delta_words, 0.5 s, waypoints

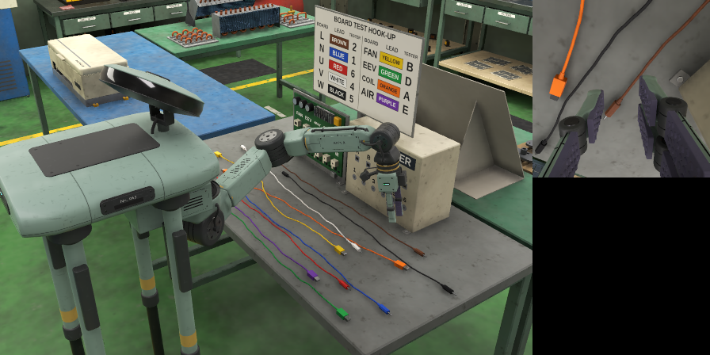R 361 934 1441, 17 98 -8, 37 1 93, 30. Base. Camera 1900, -1 49 87, 100 2 0

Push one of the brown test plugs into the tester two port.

R right 72 down 50 near 38 cw 35 tipright 1 B500500500
